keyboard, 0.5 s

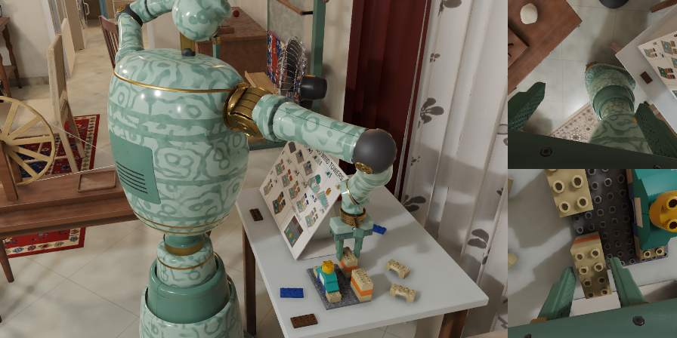R 258 869 1054, -1 100 -1, -97 -1 -23, 42. L -175 447 1575, -1 100 1, 76 2 -65, 110. Base. Camera 932, -1 49 87, 100 1 0

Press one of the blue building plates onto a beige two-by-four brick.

R> d24 r35 w8 q5
